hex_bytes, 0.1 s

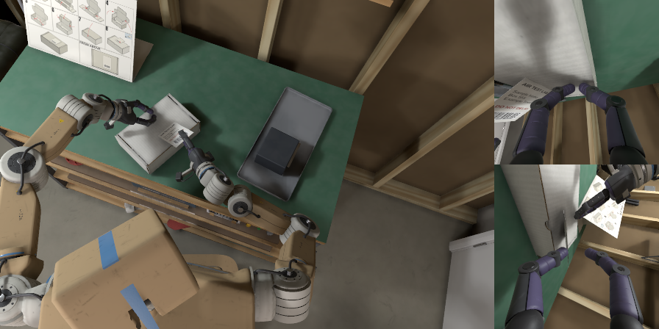R -98 1078 501, -47 36 80, -27 -93 26, 26, tips 0 -22 146, 0 21 147. L -218 1137 613, 57 74 36, -52 -1 85, 5, tips 0 12 147, 0 -10 146. Base. Camera 1230, 9 93 36, 100 -9 0

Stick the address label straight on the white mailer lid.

800800800800800800CBA8008008008008008007AE8077A9800800800EF98007EF7FA800800800800800800
